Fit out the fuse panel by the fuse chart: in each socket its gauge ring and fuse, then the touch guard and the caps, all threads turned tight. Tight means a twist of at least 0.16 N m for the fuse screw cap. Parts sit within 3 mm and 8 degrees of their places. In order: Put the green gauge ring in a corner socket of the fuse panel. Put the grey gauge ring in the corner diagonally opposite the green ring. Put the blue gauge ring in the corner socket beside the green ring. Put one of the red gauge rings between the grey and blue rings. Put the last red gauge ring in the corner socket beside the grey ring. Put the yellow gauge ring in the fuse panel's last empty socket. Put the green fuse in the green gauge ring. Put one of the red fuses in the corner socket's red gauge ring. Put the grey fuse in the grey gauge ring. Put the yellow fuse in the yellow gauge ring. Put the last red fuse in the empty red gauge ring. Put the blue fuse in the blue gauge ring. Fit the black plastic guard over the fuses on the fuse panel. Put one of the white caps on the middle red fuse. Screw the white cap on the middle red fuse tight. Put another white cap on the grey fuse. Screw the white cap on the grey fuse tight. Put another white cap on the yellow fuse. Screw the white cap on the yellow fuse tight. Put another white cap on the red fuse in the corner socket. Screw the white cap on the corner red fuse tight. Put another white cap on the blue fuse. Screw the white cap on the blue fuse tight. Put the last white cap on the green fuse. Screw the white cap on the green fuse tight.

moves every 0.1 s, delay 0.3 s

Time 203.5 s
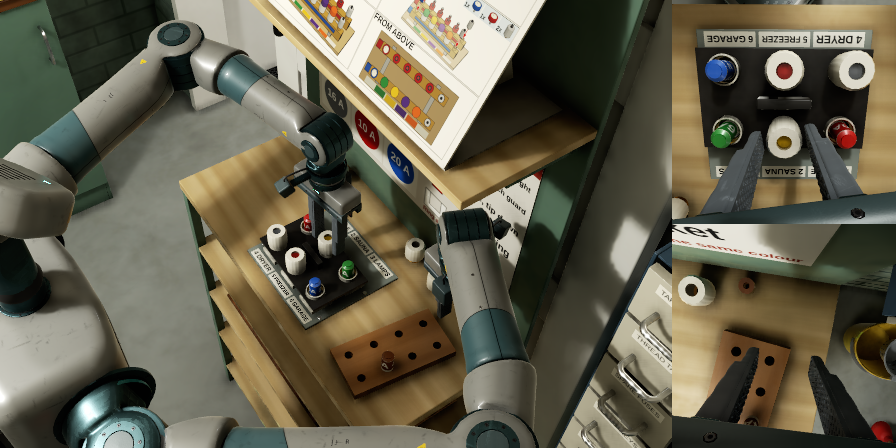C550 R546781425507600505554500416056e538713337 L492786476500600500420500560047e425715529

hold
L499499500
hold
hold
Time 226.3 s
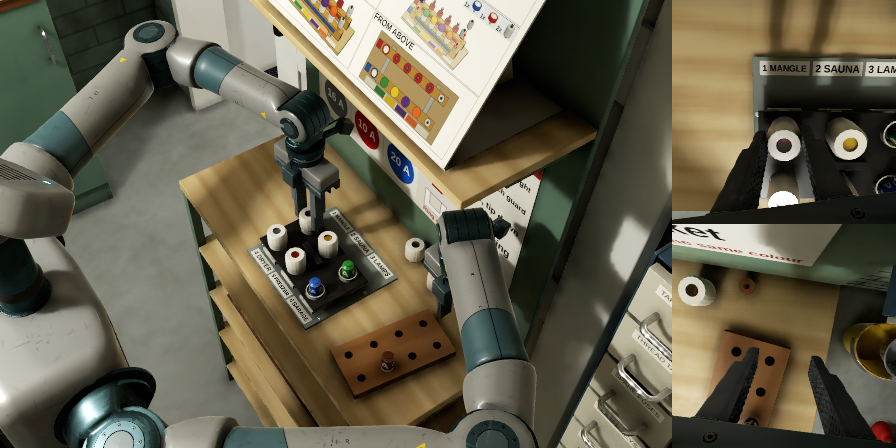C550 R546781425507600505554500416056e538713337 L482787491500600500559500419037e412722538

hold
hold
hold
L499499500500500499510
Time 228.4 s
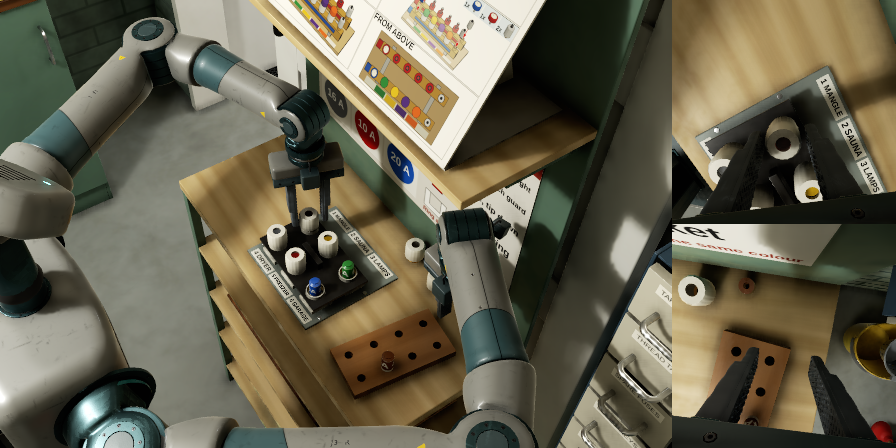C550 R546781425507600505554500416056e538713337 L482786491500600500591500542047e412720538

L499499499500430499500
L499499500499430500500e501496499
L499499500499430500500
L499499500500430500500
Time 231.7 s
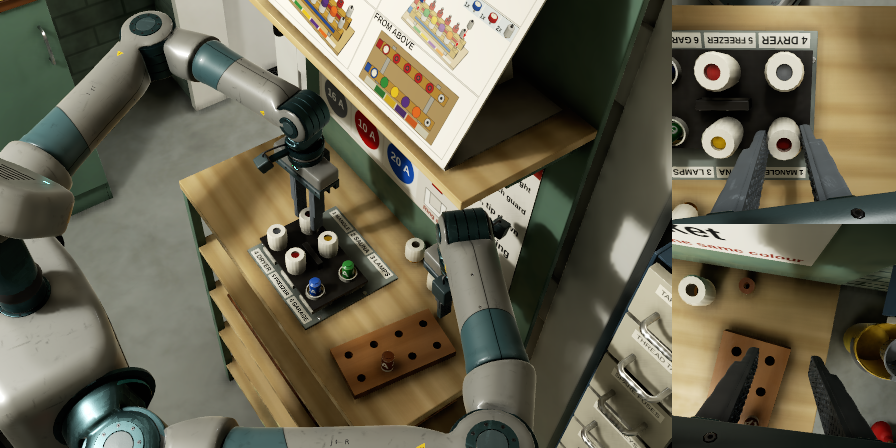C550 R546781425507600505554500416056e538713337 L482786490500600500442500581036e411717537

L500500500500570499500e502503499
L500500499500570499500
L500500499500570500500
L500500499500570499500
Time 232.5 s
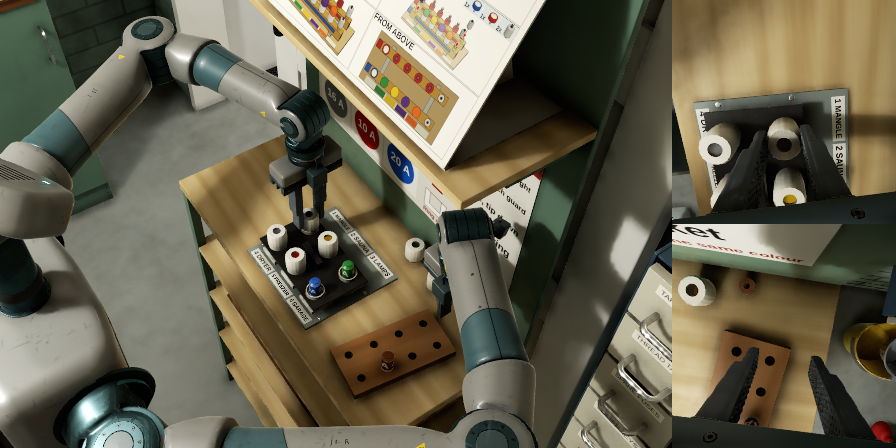C550 R546781425507600505554500416056e538713337 L482786491500600500591500541036e411721538

L499500499500570499500
L499500499500570499500
L499500499500570500500
L499500499500569500500
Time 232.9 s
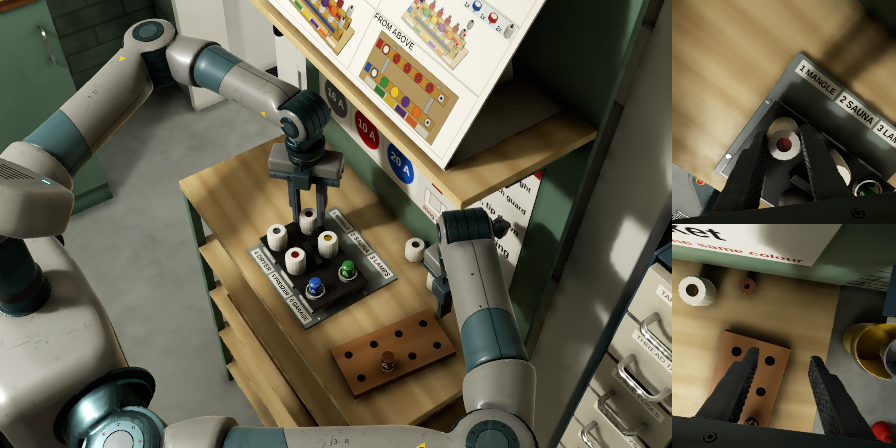C550 R546781425507600505554500416056e538713337 L482787491500600500595500469036e412721538

L499500499500552500500
L499500499500529500500
hold
hold
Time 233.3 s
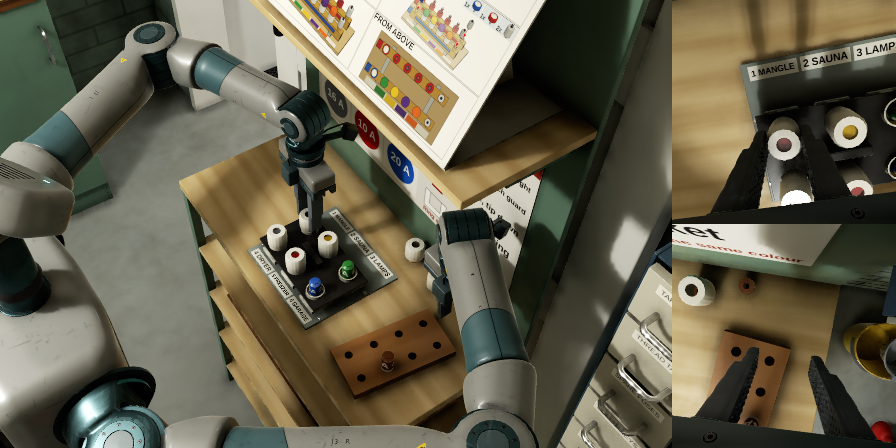C550 R546781425507600505554500416056e538713337 L482787491500600500533500405036e412723538

hold
L499499499500500500511
hold
hold
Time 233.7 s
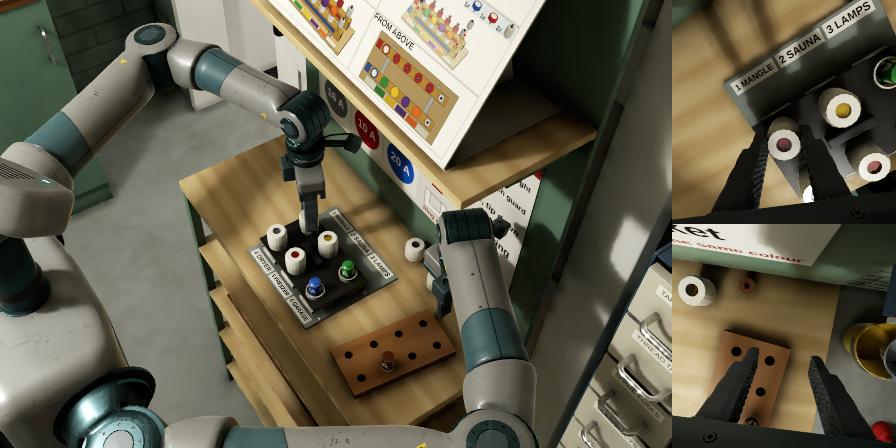C550 R546781425507600505554500416056e538713337 L483787491500600500517500401036e412723538

L499499500
L499499500500499499500
L499499500500482499500e498497501
L498499500500459500500
L499498500500441500500
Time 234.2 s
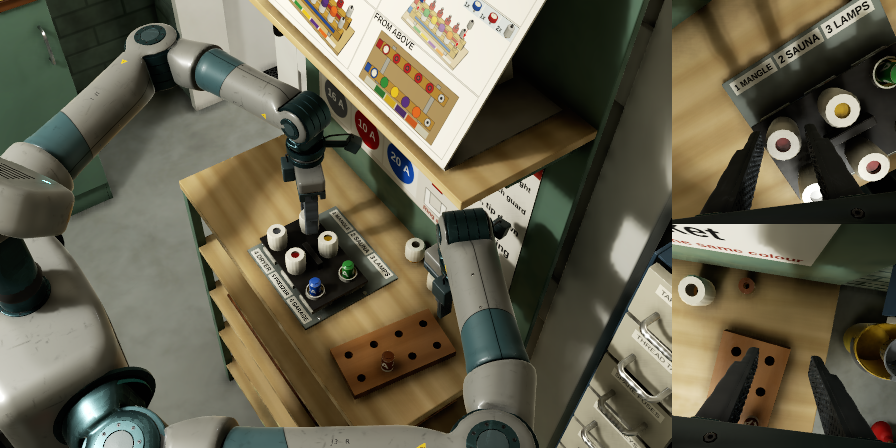C550 R546781425507600505554500416056e538713337 L483787490500600500517500401047e412723538

L499498500500433500500
L499498500500431500500
L499498500500430499500e501496499
L499498500500430499500
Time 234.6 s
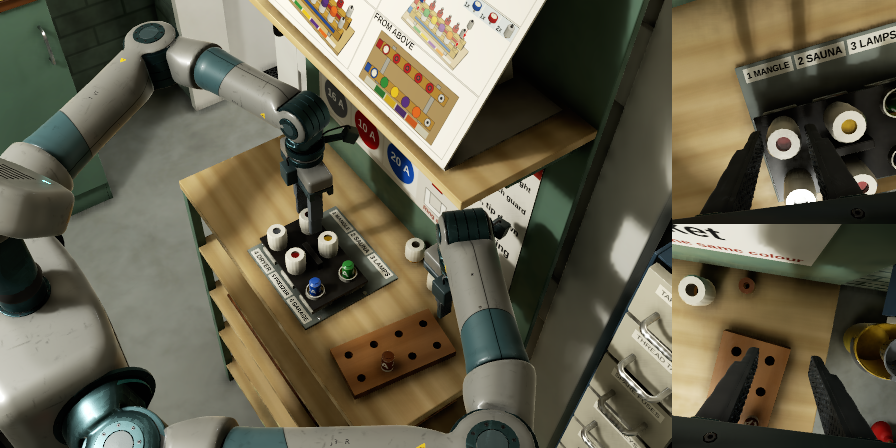C550 R546781425507600505554500416056e538713337 L482787490500600500560500420047e412722538

L499498499499430499500
L498499499499430500500
L499499500499430500500e500497500
L499499500500430500500
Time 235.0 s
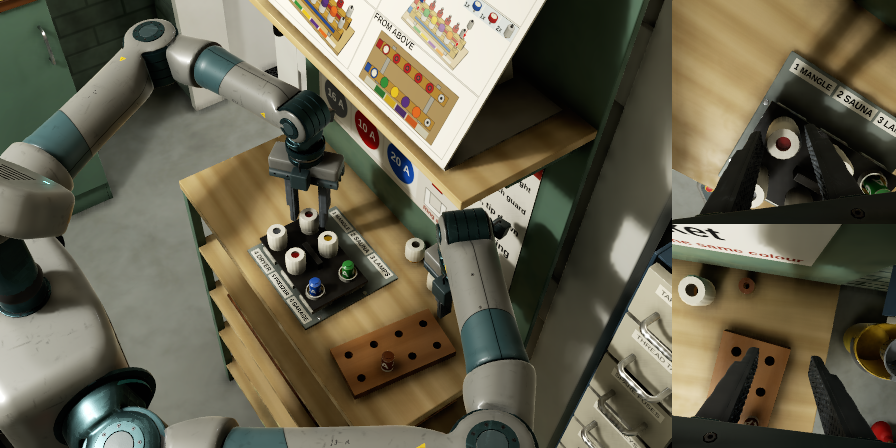C550 R546781425507600505554500416056e538713337 L483786491500600501600500491047e412721538

L499499500500430500500
L499499499500431500500
L499499500500431499500e501497499
L499499500500430499500
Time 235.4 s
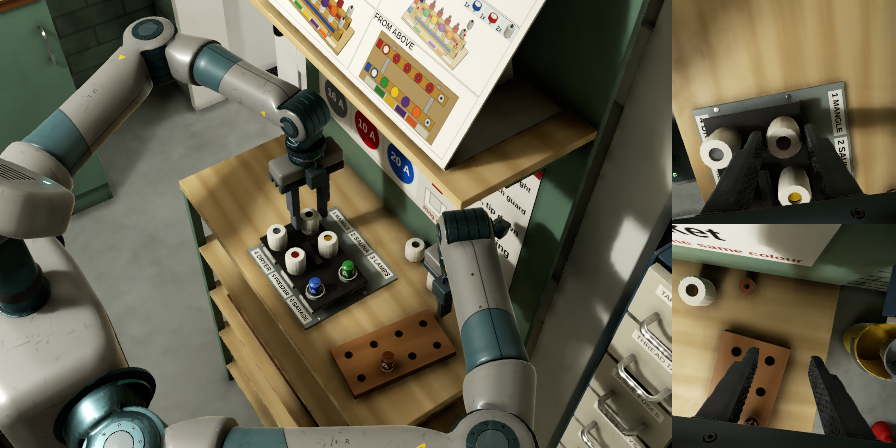C550 R546781425507600505554500416056e538713337 L482786491500600500580500559047e412720538

L499499500500430499500
L499499500500430500500e501495499
L499499500500430500500
L499499499500430500500
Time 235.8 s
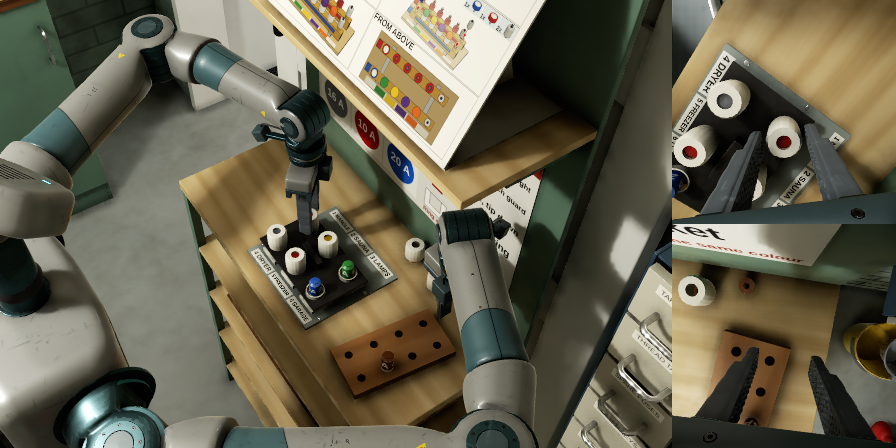C550 R546781425507600505554500416056e538713337 L483786491500600500511500599047e411719538

L499499499500431500500
L499499499500431500500
L499499500500432500500e501496499
L499499500500449500500
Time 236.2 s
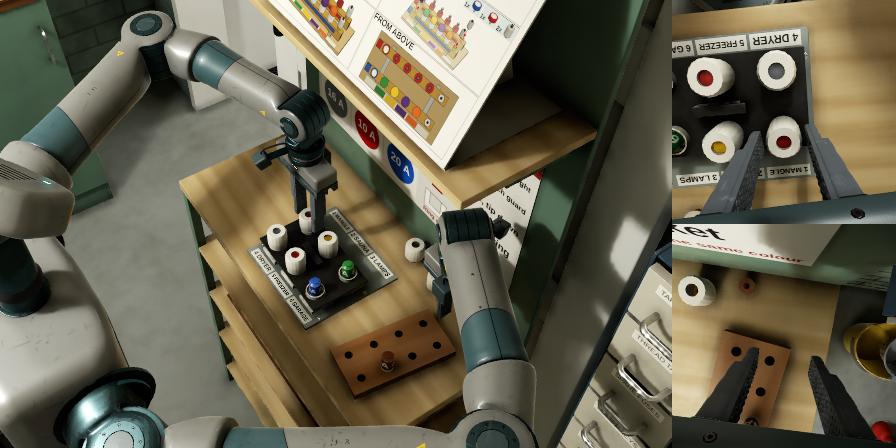C550 R546781425507600505554500416056e538713337 L482786491500600500434500575047e411717537

L498499500500471500500
hold
hold
hold
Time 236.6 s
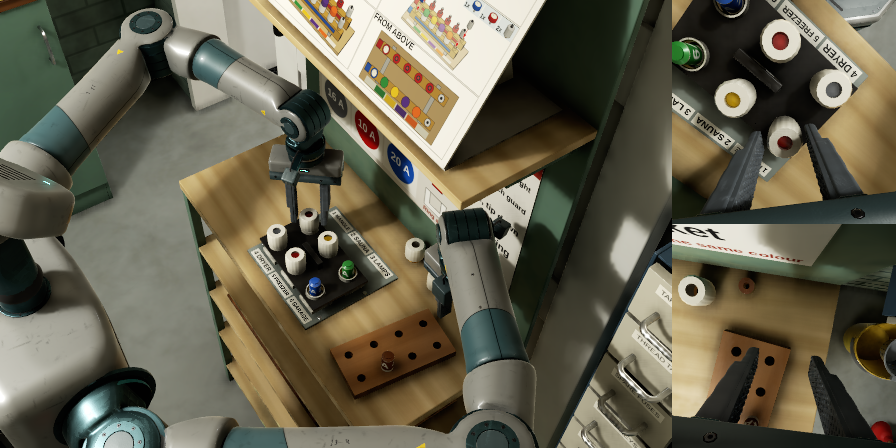C550 R546781425507600505554500416056e538713337 L483786491500600500400500507047e411715537

hold
L499499500500500499460
L499499500500500499460
L499499499500500500460
L499499499500500500490
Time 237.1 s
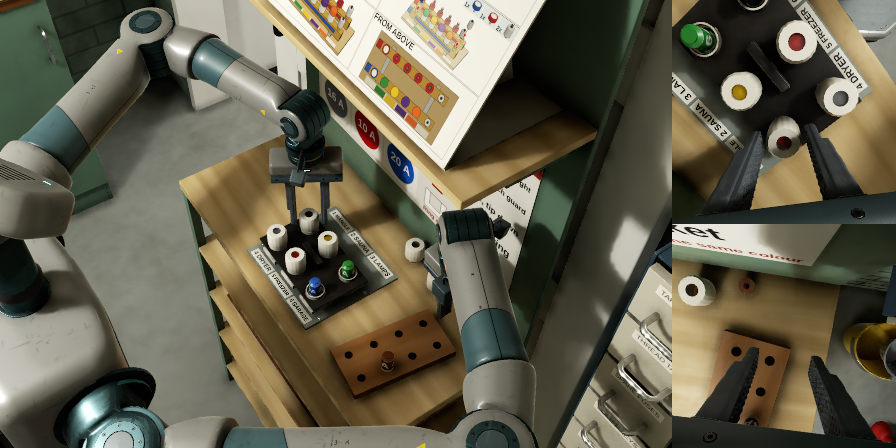C550 R546781425507600505554500416056e538713337 L482786491500600500400500498047e411715537

L499500499500509500490
L499500499500530500490
L499500499500551500500
L499500500500564500500e501504500
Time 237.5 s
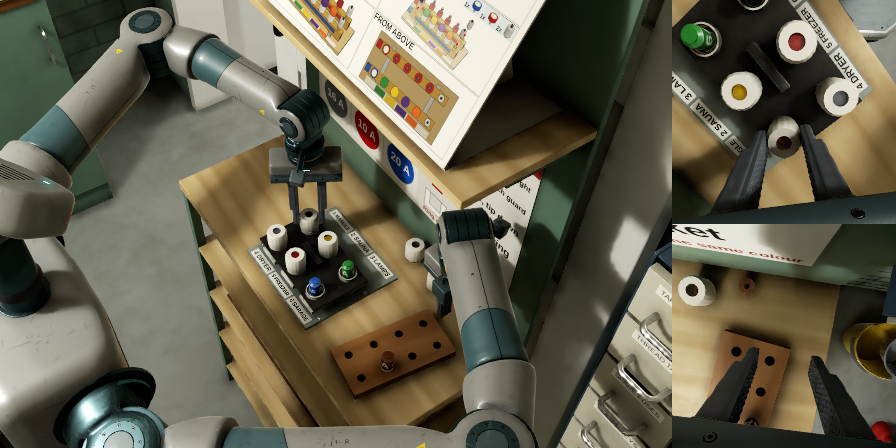C550 R546781425507600505554500416056e538713337 L482786491500600500400500498036e411715537

L499500500500568500500
L499500500500569500500
L499500500500570500500
L499500500500570500500
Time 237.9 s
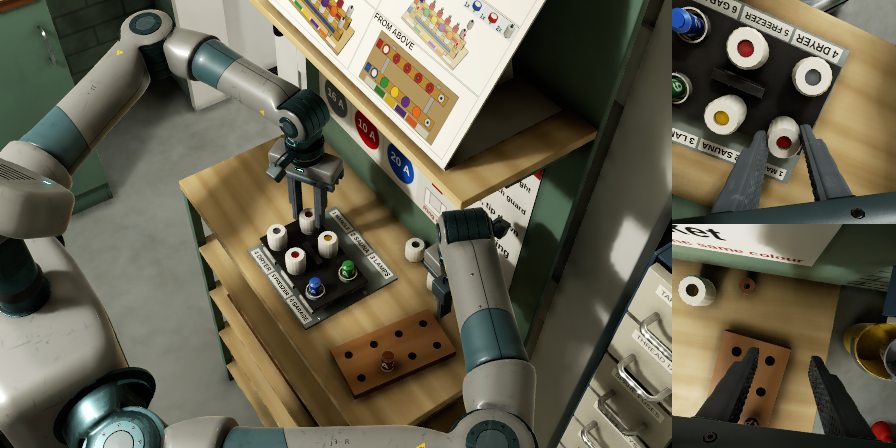C550 R546781425507600505554500416056e538713337 L482786491500600500421500561036e411716537

L499500499501570500500
L499500499501570500500e501504500
L499500500501570500500
L499500500500570500500
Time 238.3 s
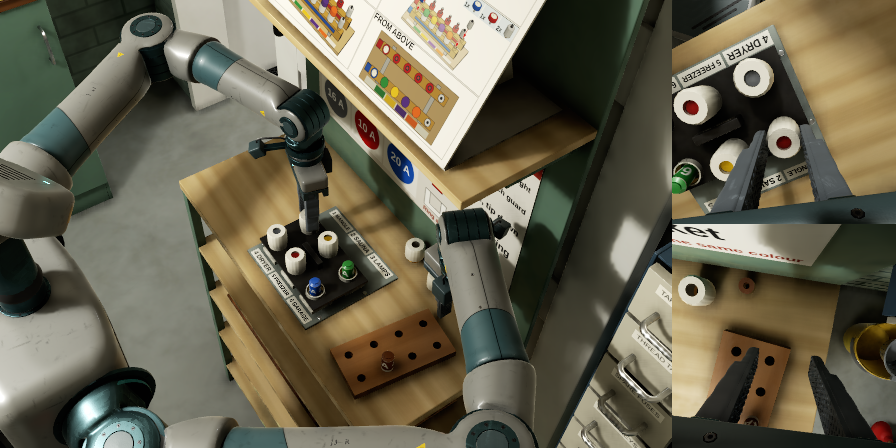C550 R546781425507600505554500416056e538713337 L482786491500600500492500600036e411719538

L499500500500570500500
L499500500500570500500
L499500500500570500500e502502499
L499500500501570500500
